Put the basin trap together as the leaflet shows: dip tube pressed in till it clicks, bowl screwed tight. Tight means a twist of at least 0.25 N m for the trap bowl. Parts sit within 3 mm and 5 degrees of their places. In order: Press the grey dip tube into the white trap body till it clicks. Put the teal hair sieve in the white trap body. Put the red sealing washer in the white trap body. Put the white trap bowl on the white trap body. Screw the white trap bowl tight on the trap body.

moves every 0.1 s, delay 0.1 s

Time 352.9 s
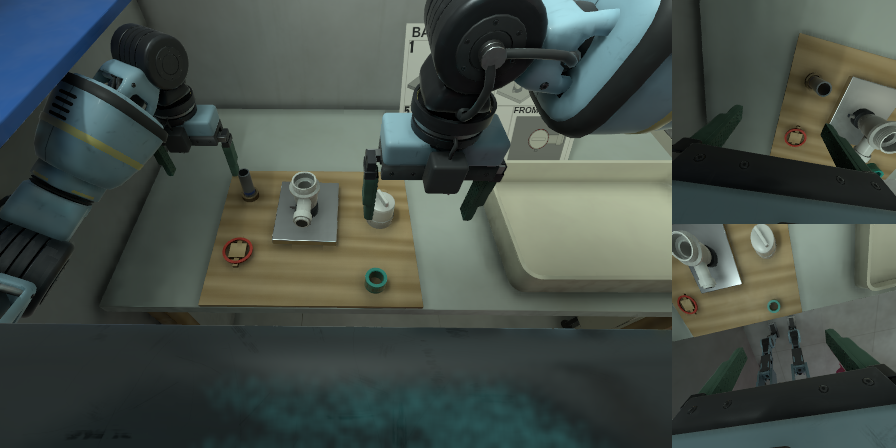C554 R525583311500600500600500499110e601537300 L437615358500600499600500499110e407585293 E501554

hold
E510495
E535483
E568467
E598453
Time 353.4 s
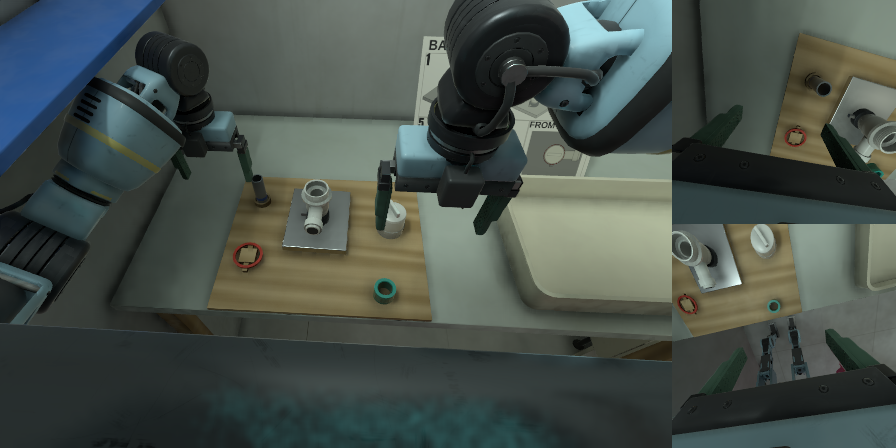C550 R535585307500600500599501487110e609539287 L454616364500600500599500487110e415586303 E508551

E614446
E611447
E590457
E556473
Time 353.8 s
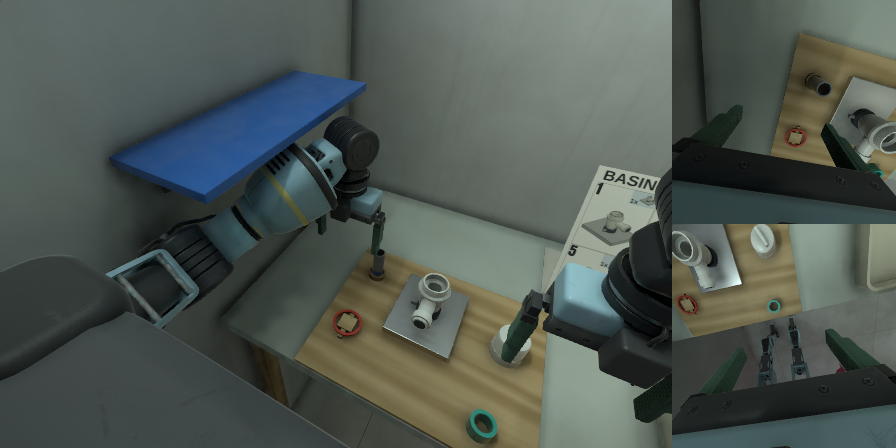C538 R566590281500600501582500443110e624544229 L520621368500600500582500443110e458591332 E535538

hold
hold
hold
hold
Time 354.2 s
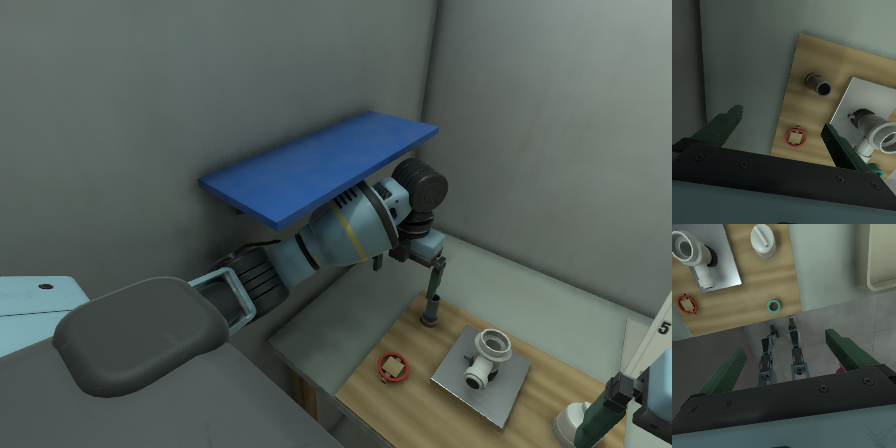C535 R571591274500600501577500436110e623545217 L533622366500600500577500436110e468592335 E540535

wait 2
E498502
E484517
E461539
E444556
E446553
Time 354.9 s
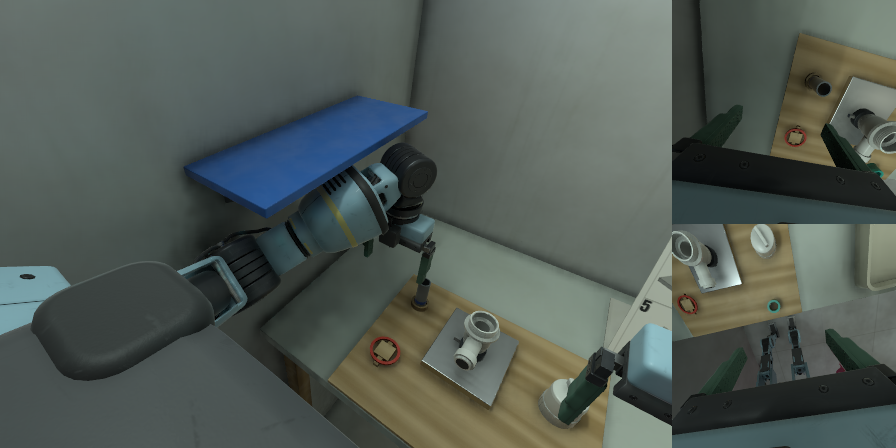C540 R566589281500600501582500443110e624542229 L520620369500600500582500443110e458590332 E535541

E465535
hold
hold
hold
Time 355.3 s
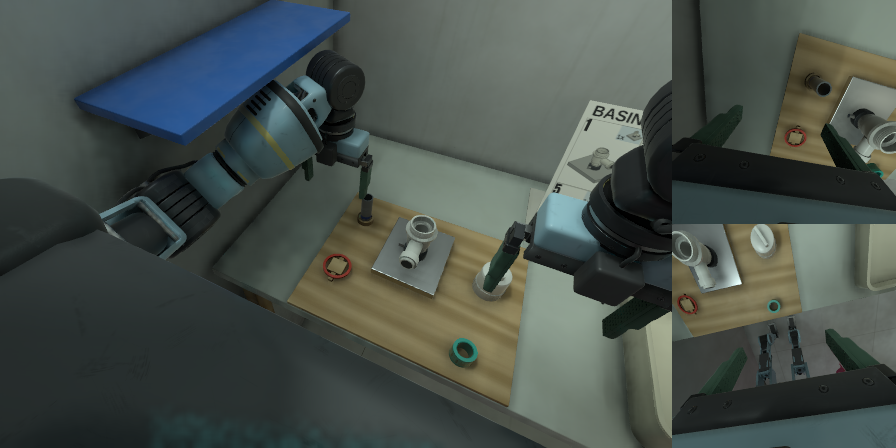C549 R557585292500600501590500457110e622539249 L498616372500600500590500457110e443587326 E526550

hold
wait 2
B500499500
B500496499
B500491497
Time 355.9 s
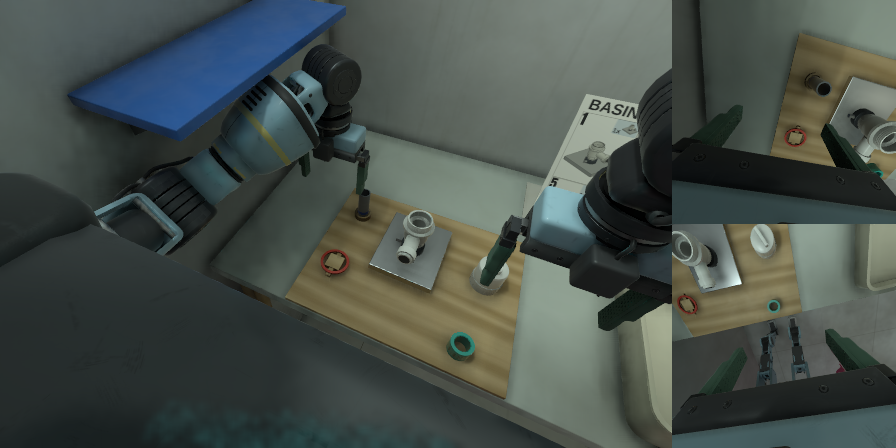C549 R557585292500600500590500457110e622539250 L498616371500600500590500457110e443587325 E526550

B500485496
B500480495
B500476494
B500472492
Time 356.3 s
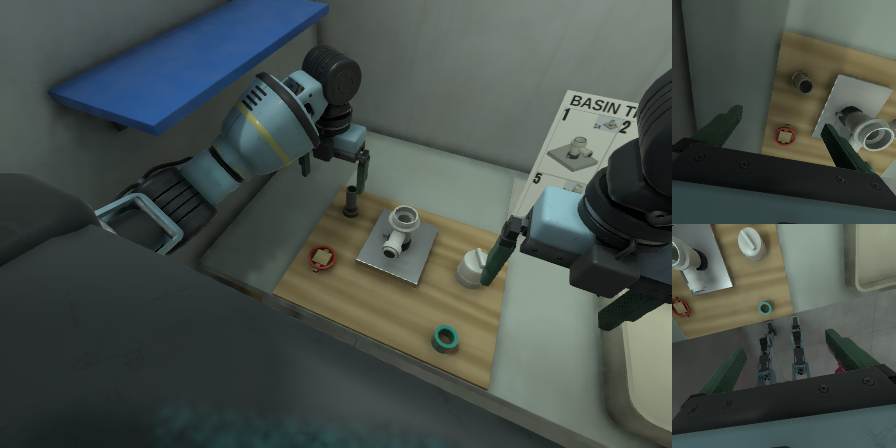C549 R557585292500600501590500457110e622539250 L498616372500600500590500457110e442587326 E526550

B500469491
B499467491
B499465491
B500465490
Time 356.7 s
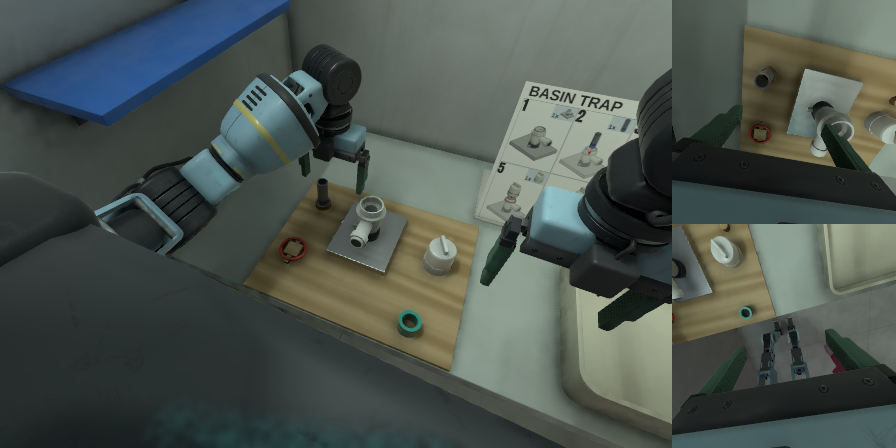C549 R557585292500600501590500457110e622539250 L498616372500600500590500457110e442587326 E526550

B500465490
B500465491
B500467492
B500471492
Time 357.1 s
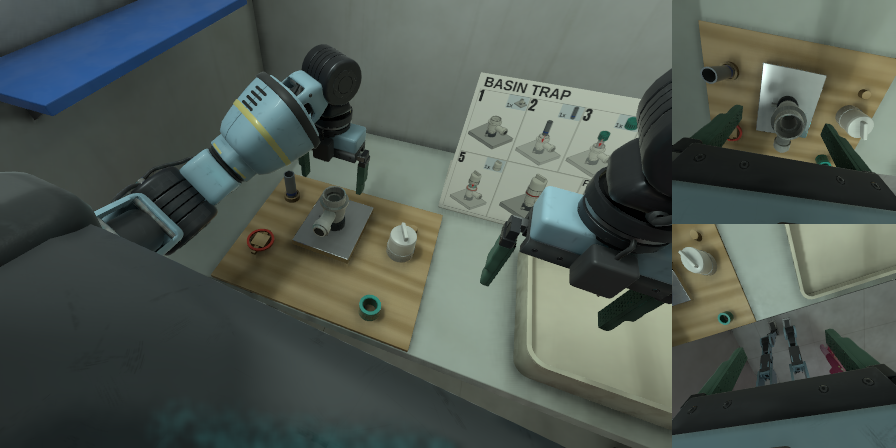C549 R557585292500600501590501457110e622539250 L498616372499600500590500457110e442587326 E526550

B499474492
B499478494
B500482495
B500487496
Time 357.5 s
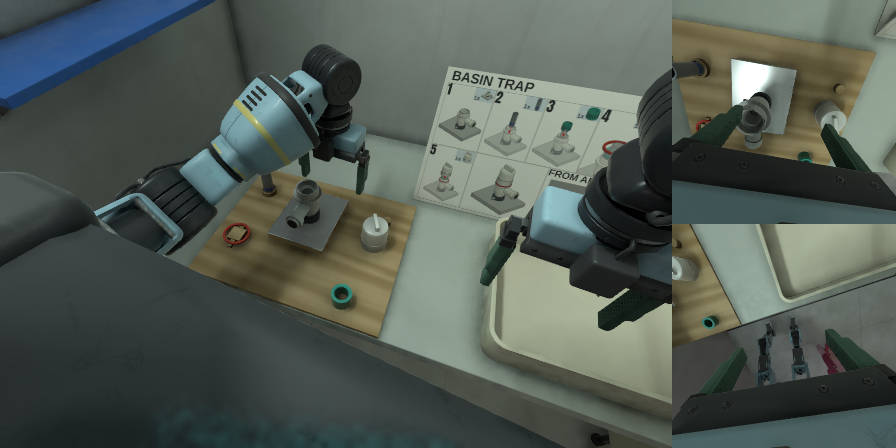C549 R557585292500600501590501457110e622539250 L498616372499600500590500457110e442587326 E526550

B500492498
hold
hold
hold
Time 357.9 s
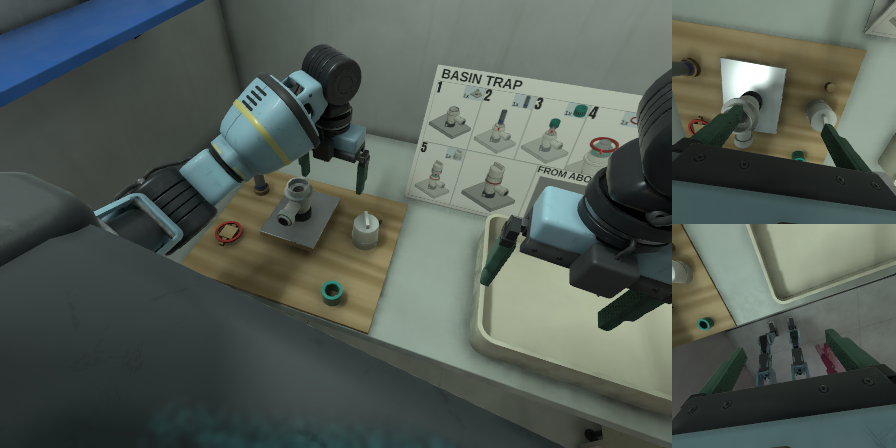C549 R557585292500600501590501457110e622539250 L498616372500600500590500457110e442587326 E526550

hold
hold
hold
hold
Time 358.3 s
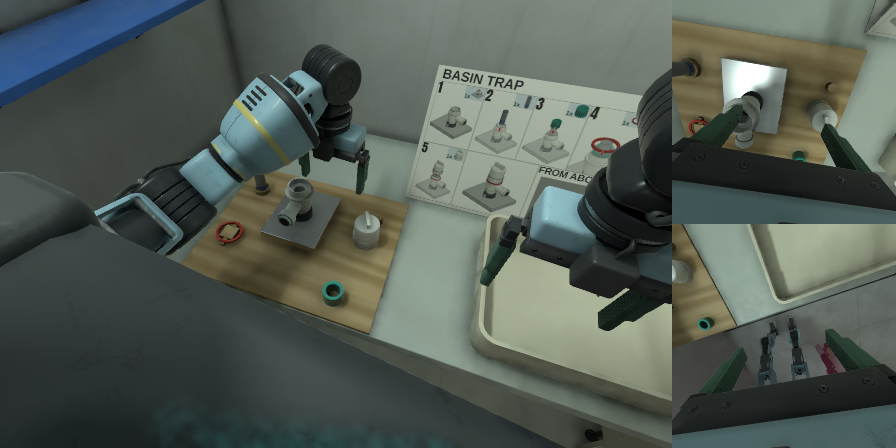C549 R557585292500600501590501457110e622539250 L498616372500600500590500457110e442587326 E526550

L489496506500500500460e489491504
L477493513500500500460e477482508
L466493521500500500460e468476509
L459497525500500500460e464474508
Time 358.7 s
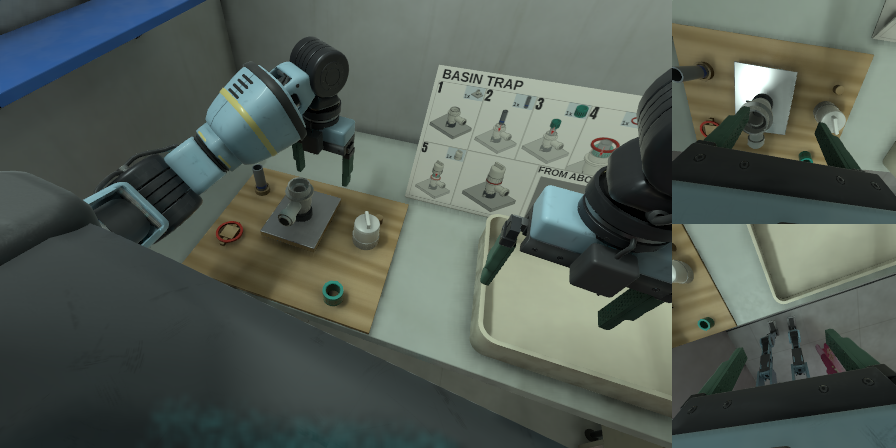C549 R557585292500600501590501457110e622539250 L489614377499600500590501456077e434580329 E526550

L455500527500500499471e466478504
L455504526500500499500e475487500
L456509526e482493498
L457512525
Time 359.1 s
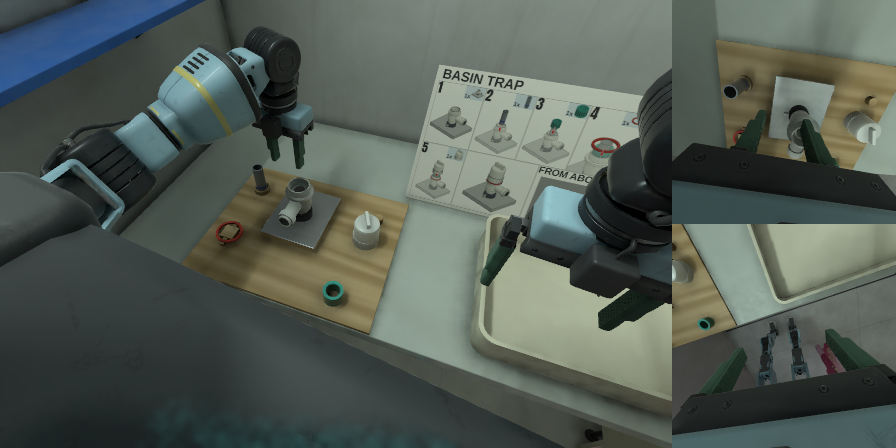C549 R557585292500600501590501457110e622539250 L469616388500600500590500457048e422573329 E526550

L462513523
L468512519
L478509513
L486506508
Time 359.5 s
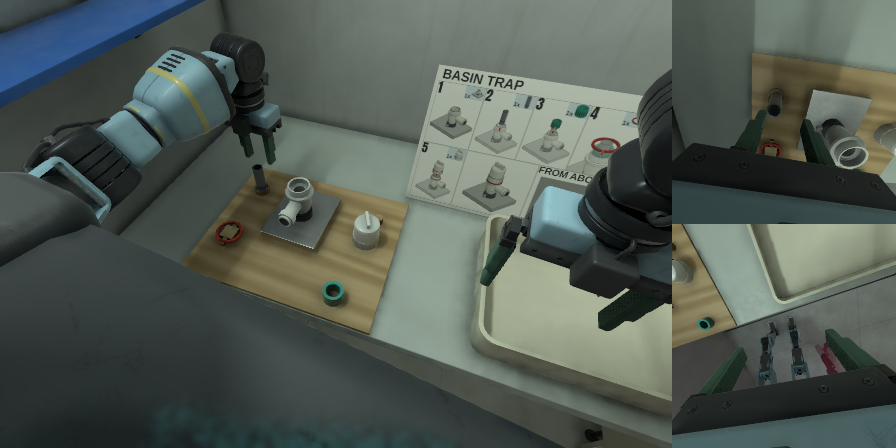C549 R557585292500600501590500457110e622539250 L455621396500600500590500457048e420572329 E526550

L493503504
hold
hold
L501507499
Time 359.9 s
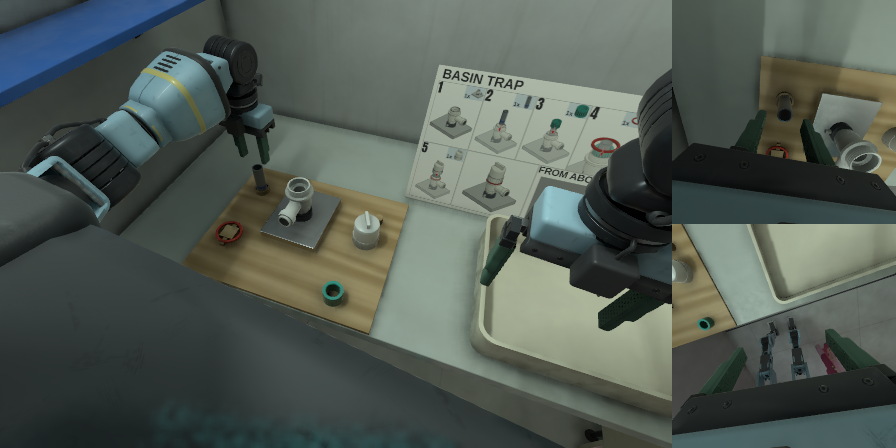C549 R557585292500600501590500457110e622539250 L453622397500600500590500457048e419572329 E526550

L500514497
L500519497
L500519499
L501518500
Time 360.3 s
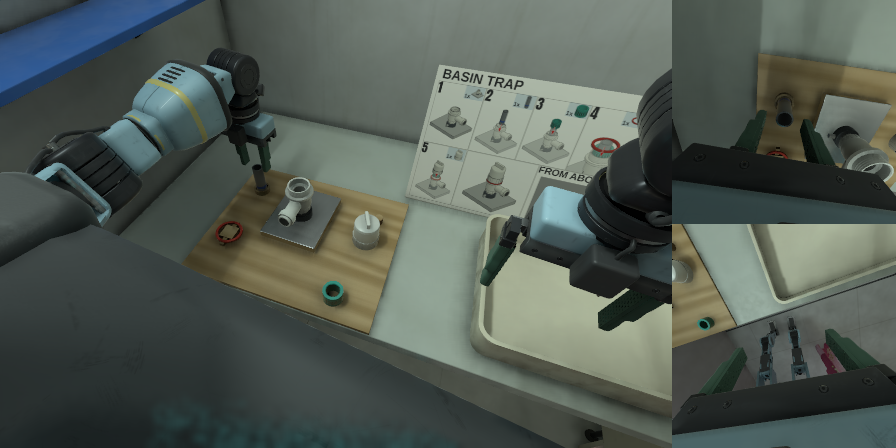C549 R557585292500600501590500457110e622539250 L453629396500600500590500457048e420575328 E526550

L501513501500500500494
L500508500
hold
L499501500
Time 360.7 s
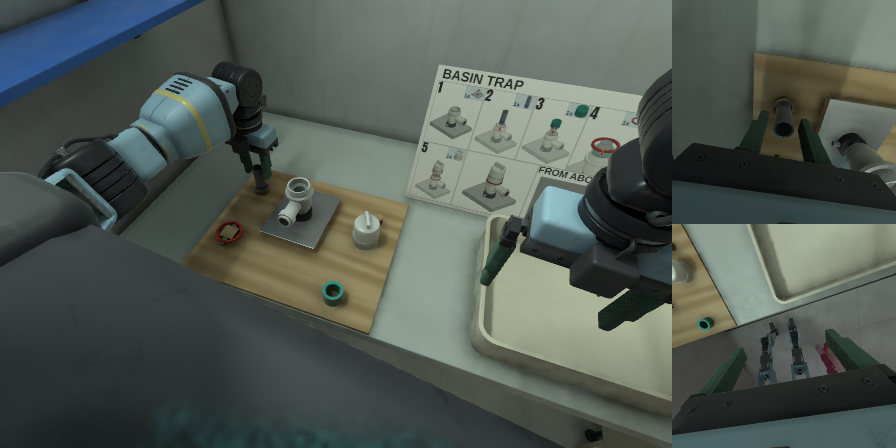C549 R557585292500600501590500457110e622539250 L453633396500600500590500457042e421576327 E526550

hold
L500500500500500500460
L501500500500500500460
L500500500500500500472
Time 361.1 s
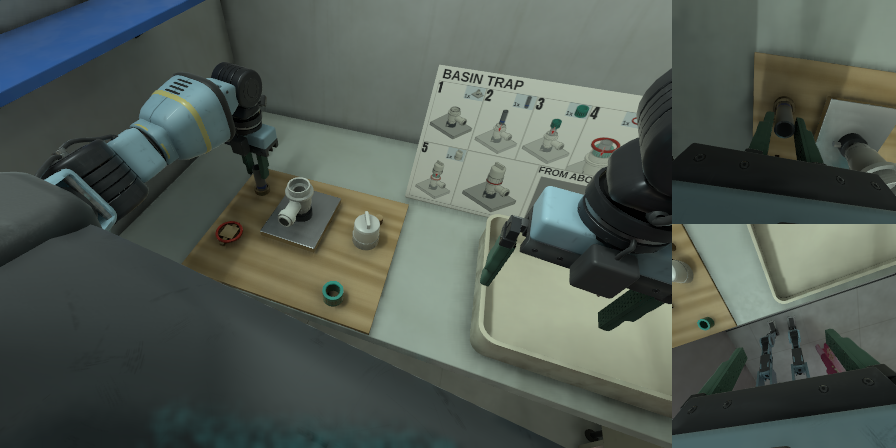C549 R557585292500600501590500457110e622539250 L453633397500600500590500457024e421577327 E526550

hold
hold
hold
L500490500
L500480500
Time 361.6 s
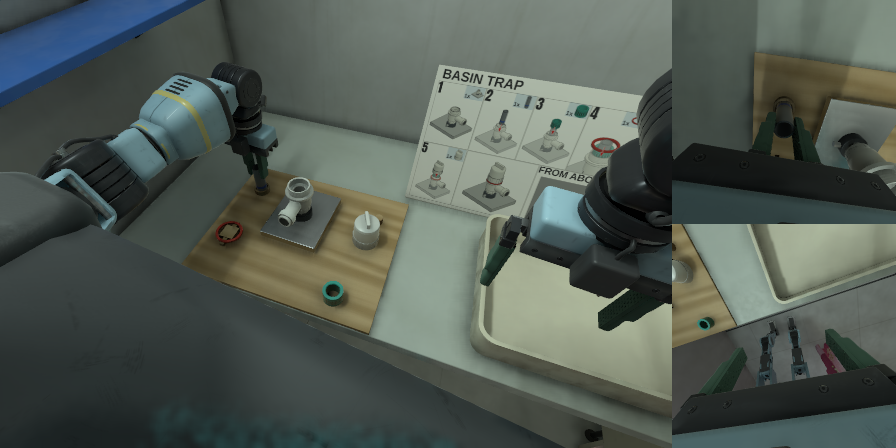C549 R557585292500600500590500457110e622539250 L453632396500600500590500457024e420576327 E526550

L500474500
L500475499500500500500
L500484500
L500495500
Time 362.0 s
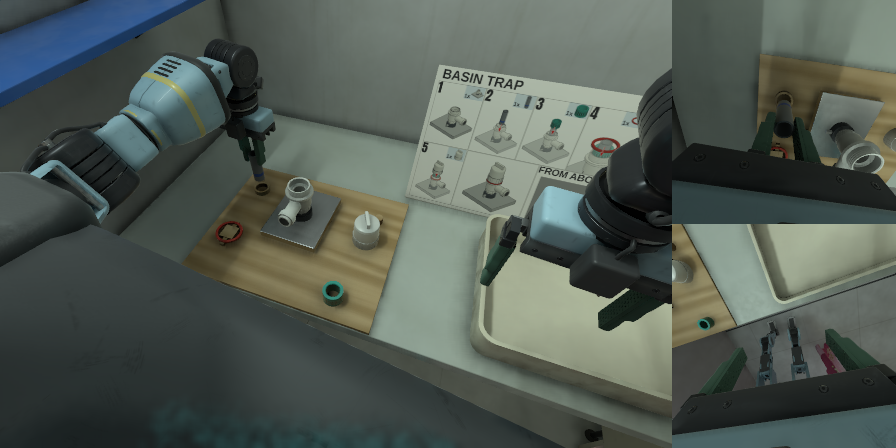C549 R557585292500600501590501457110e622539250 L453622397500600500590500457024e419573328 E526550

hold
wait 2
B500497502
B500491506
B501483510
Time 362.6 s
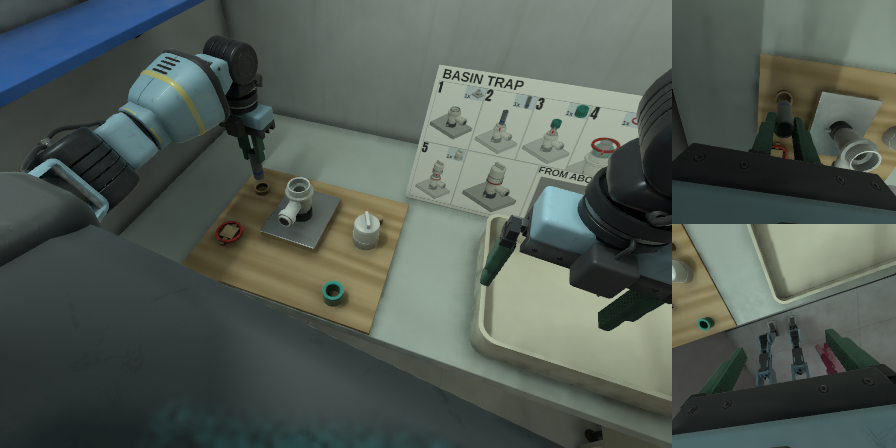C549 R557585292500600500590500457110e623539250 L453622396500600500590500457023e420573327 E526550

B501477513
B501473516
B501469518
B502467520
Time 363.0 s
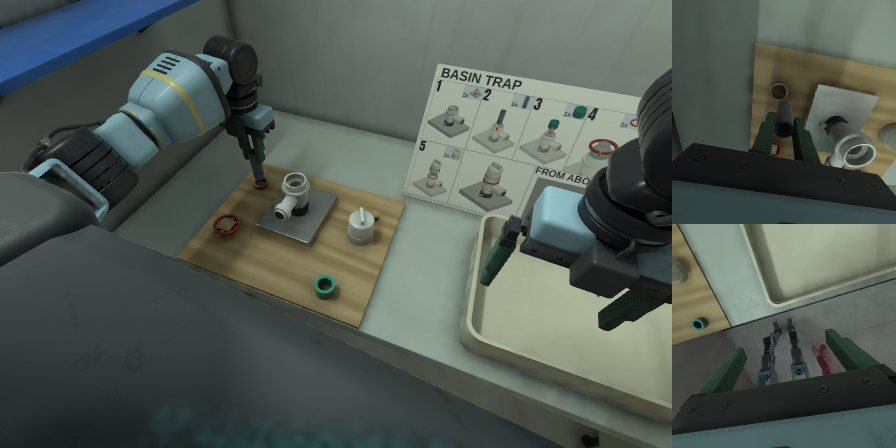C549 R557585292500600501590500457110e623539250 L453622396500600500590500457023e420573327 E526550

B502467520
B502468520
B501470518
B501473516
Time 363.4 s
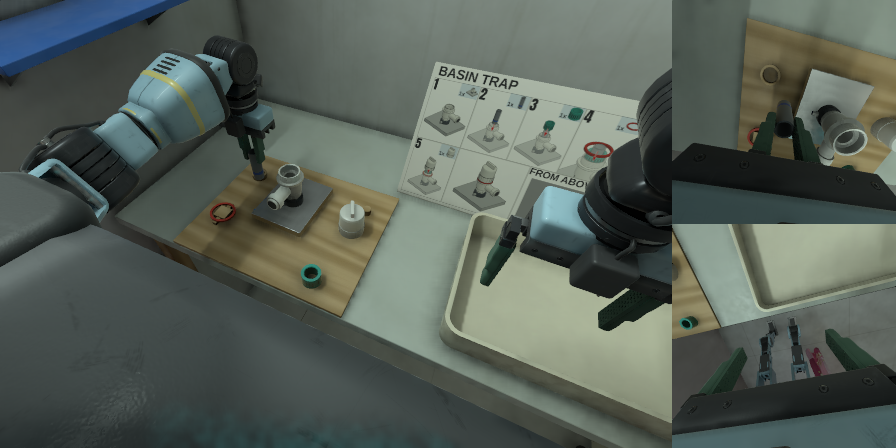C549 R557585292500600501590501457110e623539250 L453622397500600500590500457023e419573327 E526550

B501478513
B501484510
B500490506
hold
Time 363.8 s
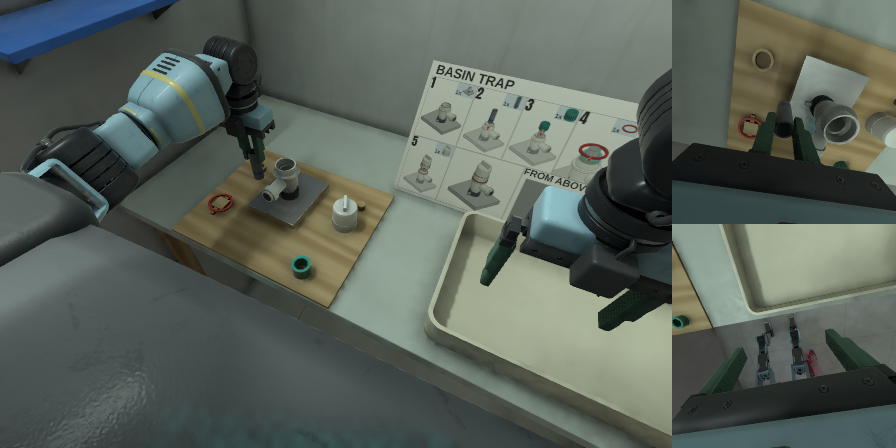C549 R557585292500600501590501457110e622539250 L453622397500600500590500457023e418573328 E526550

hold
hold
hold
L501500500
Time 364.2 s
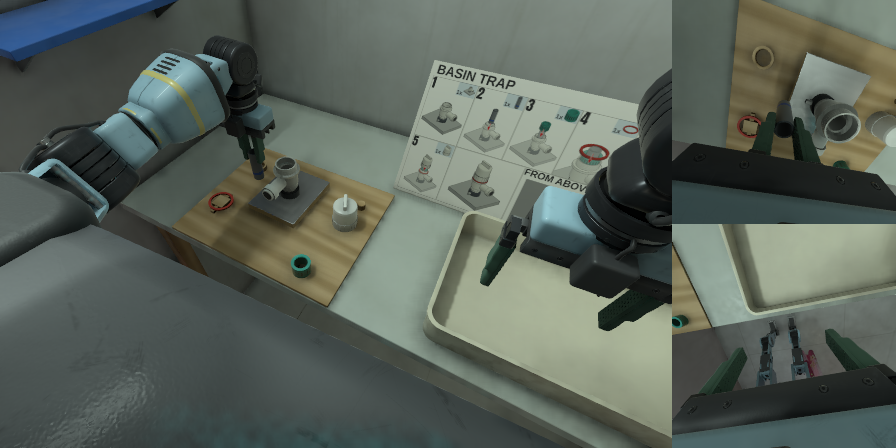C549 R557585292500600501590500457110e622539250 L453622396500600500590500457023e419573328 E526550

hold
hold
hold
L500492500
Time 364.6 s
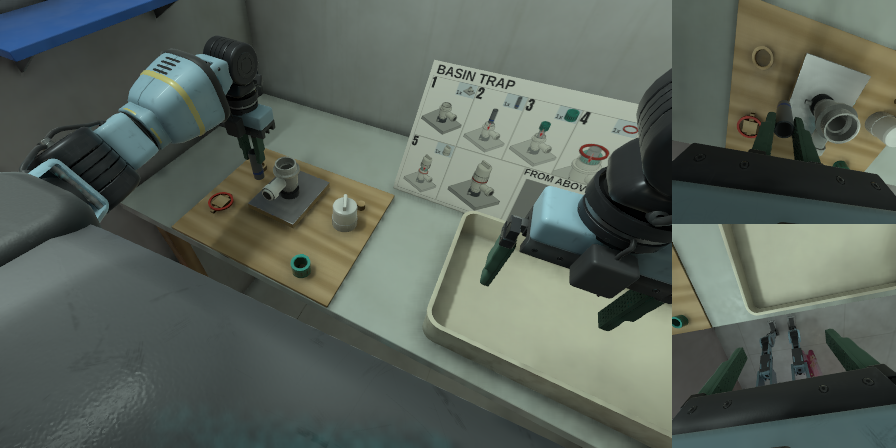C549 R557585292500600501590500457110e622539250 L453622397500600500590500457023e419573328 E526550

L501482500
L503471499
L507466497
L516466494
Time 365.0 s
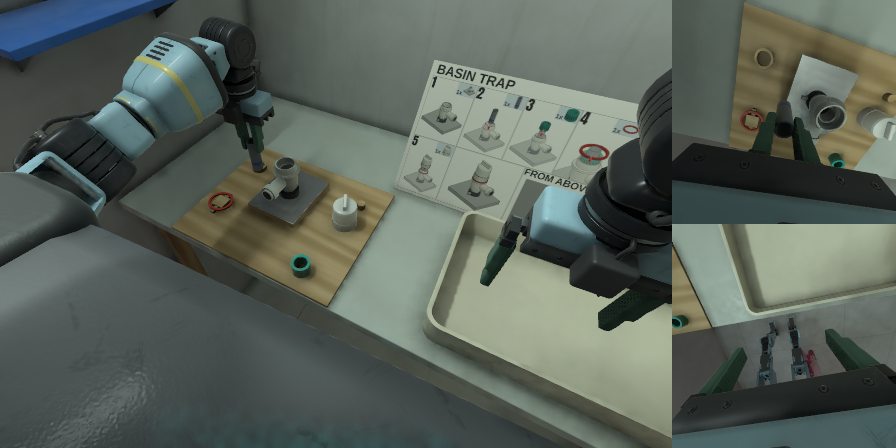C549 R557585292500600501590500457110e622539250 L455610396500600500590500457023e419569330 E526550

L526471491
L532483490
L531496490
L524502492
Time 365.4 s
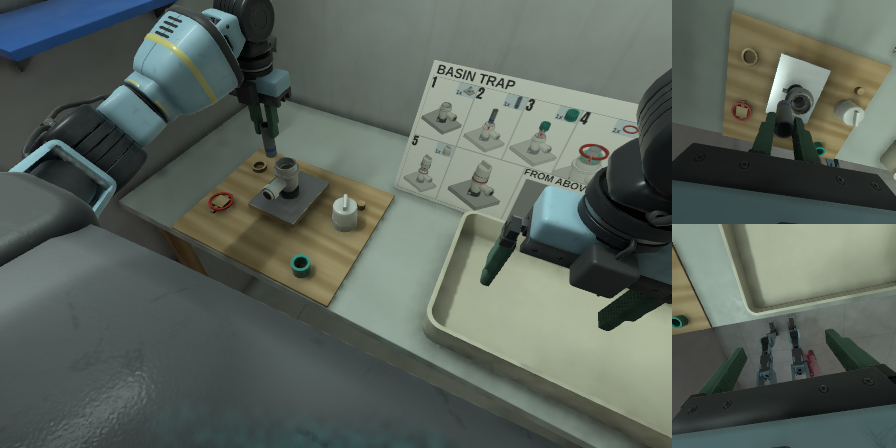C549 R557585292500600500590500457110e622539250 L467603392500600500590500457023e425567331 E526550

L515503495
L507502497
hold
L500500500
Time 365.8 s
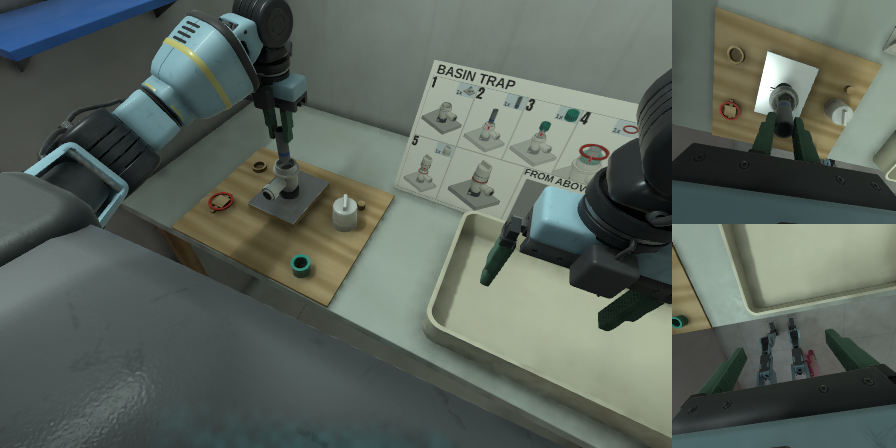C549 R557585292500600501590500457110e622539250 L471603390500600500590500457023e427568332 E526550

hold
L500501501
L500506501
L500511501
L500514500
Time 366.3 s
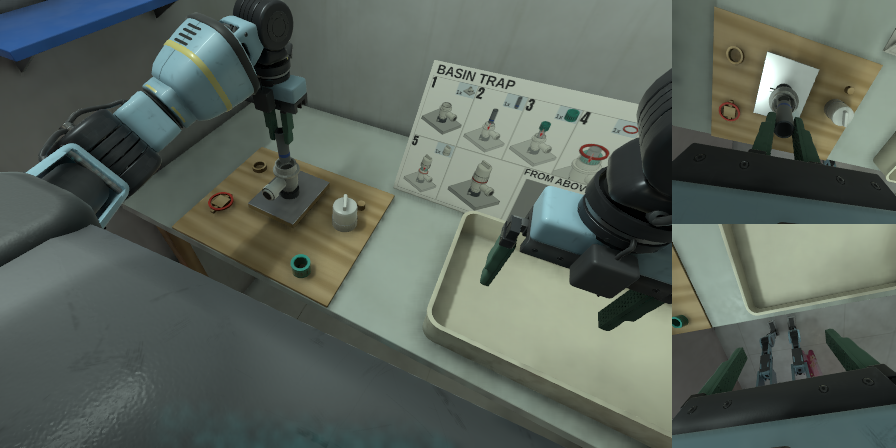C549 R557585292500600501590501457110e622539250 L472606391500600500590500457023e427569331 E526550

L500515500
L500516500
L500517500
L500517500
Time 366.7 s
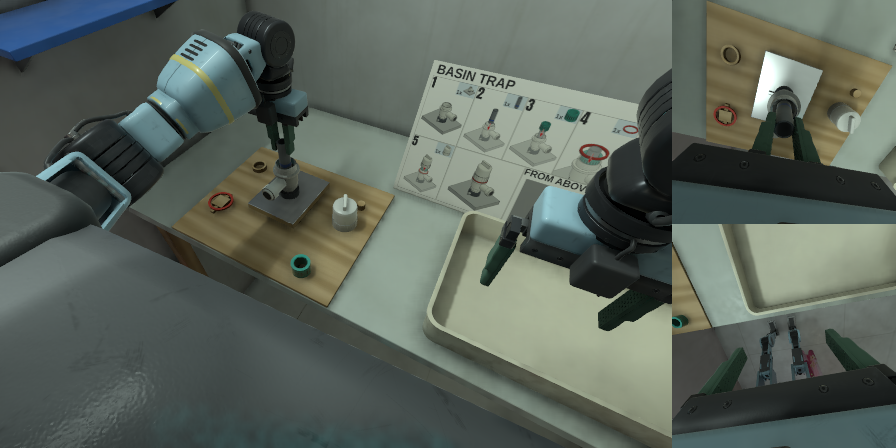C549 R557585292500600501590501457110e622539250 L471613391500600500590500457023e427572330 E526550

L500516500
L500514500
L500513500
L500512500
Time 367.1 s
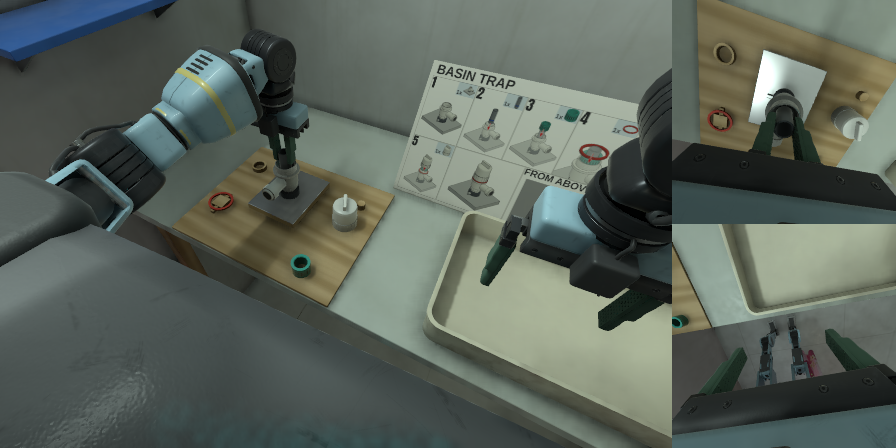C549 R557585293500600501590501457110e622539250 L472618391500600500590500457023e427574330 E526550

L500514500
L500514501
hold
hold
L500505500
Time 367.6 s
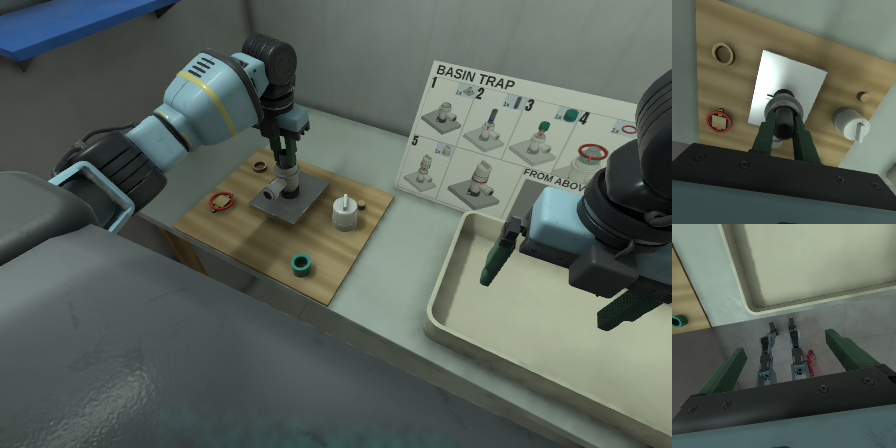C549 R557585293500600501590501457110e622539251 L472619392500600501590500457023e427575330 E526550

L500500500
L500499500
hold
hold
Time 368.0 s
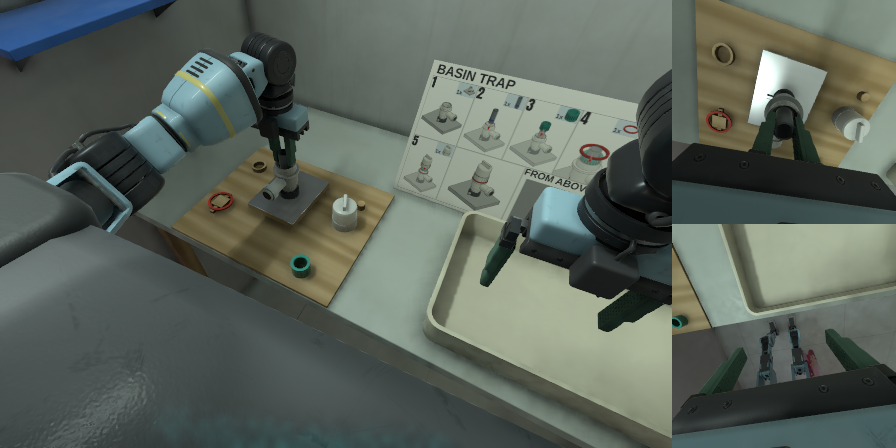C549 R557585292500600500590500457110e622539250 L471618390500600500590500457023e426575329 E526550

hold
L500499500499500500516
hold
hold
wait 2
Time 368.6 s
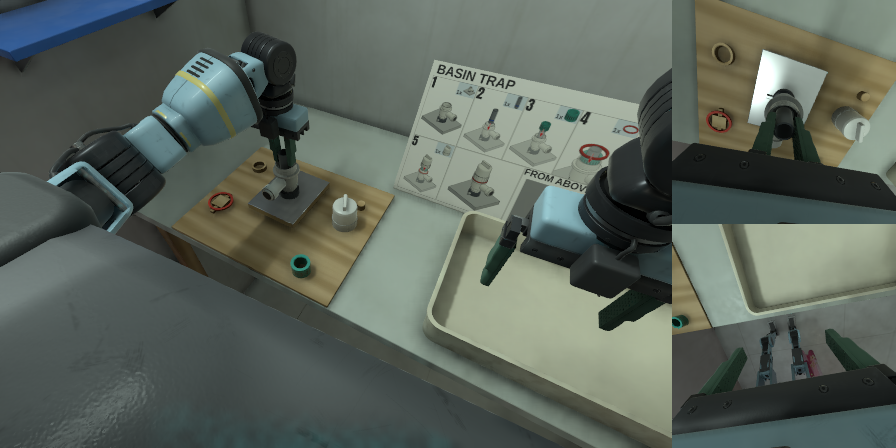C549 R557585292500600501590500457110e622539250 L471618391500600500590500456024e427575329 E526550

hold
L500499499500500500520
L500487498e497492502
L501477494e495490503
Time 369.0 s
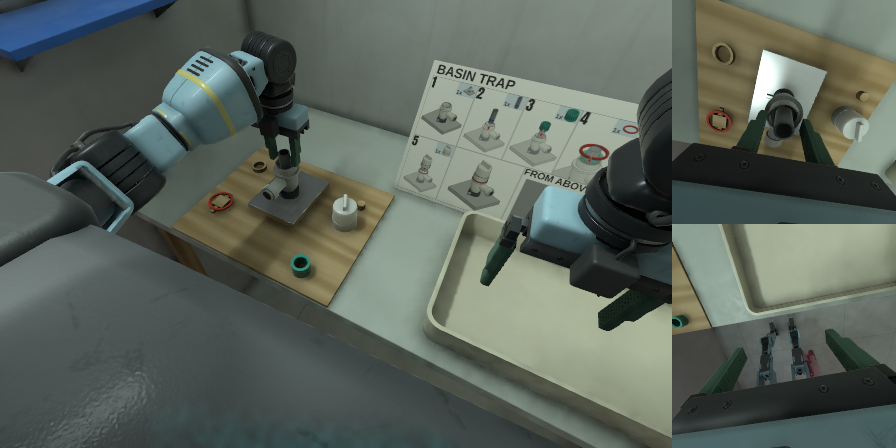C549 R557585292500600501590500457110e622539250 L472617390500600500590500457059e426573330 E526550

L504481477e486498498
L507495458e476504493
L509506451e472503491
L509518450e475504490
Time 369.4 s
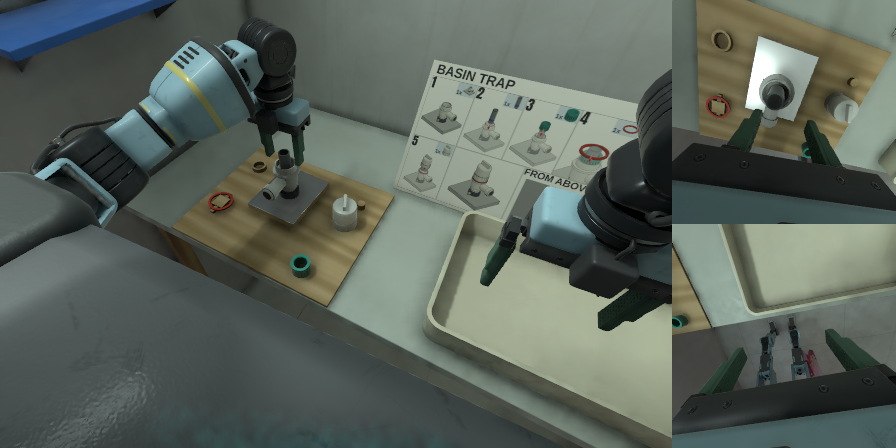C549 R557585292500600501590501457110e622539250 L474611378500600501590500457059e417573327 E526550

L509527451e481511489
L510529453499500500500e486515488
L510532453
L509531455
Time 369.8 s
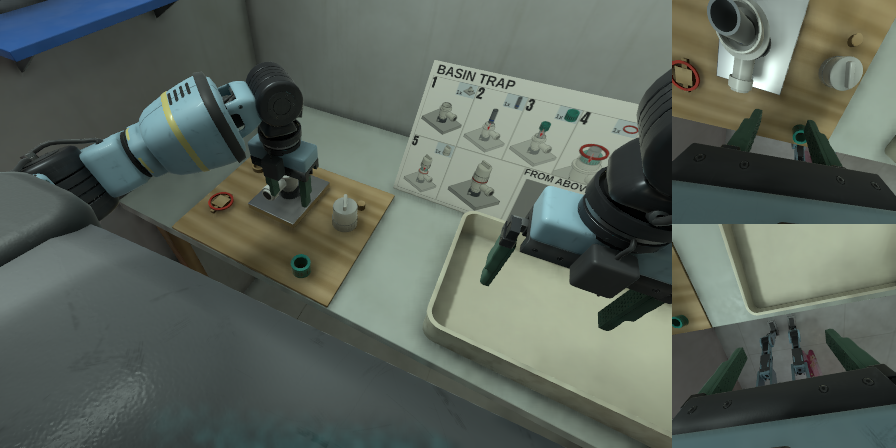C549 R557585292500600500590501457110e622539250 L478622357500600500590500457059e410579322 E526550

L507528461
L506524468
L505518477
L503512486
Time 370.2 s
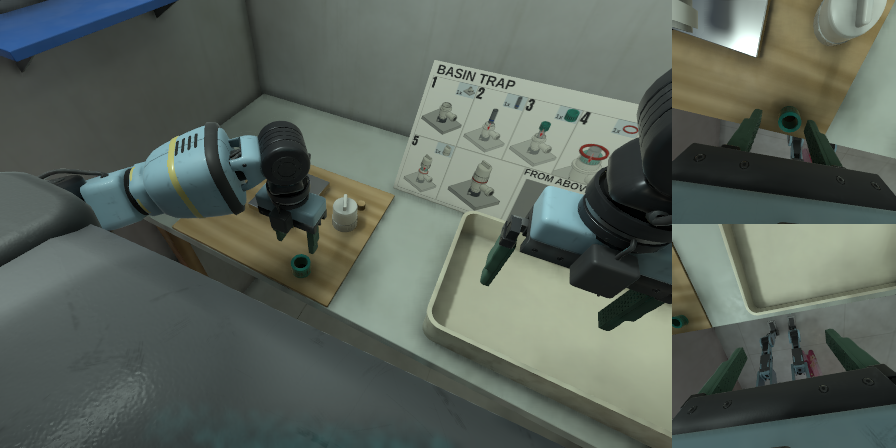C549 R557585292500600501590501457110e622539250 L481634341500600500590500456059e408585318 E526550

L502506493
hold
hold
hold
